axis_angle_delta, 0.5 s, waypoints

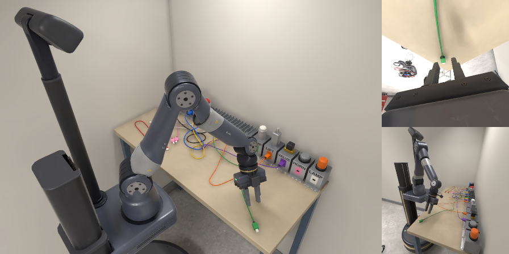R 378 -285 80, -15 -40 -91, 94 -35 0, 32. Base. Camera -222 -645 939, 52 61 -60, 75 -66 -3

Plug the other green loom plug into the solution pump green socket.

position: -2.3 -4.2 -0.6; rotation: -0.01 0.02 -1.00 11.3
base: 0.0 0.0 0.0
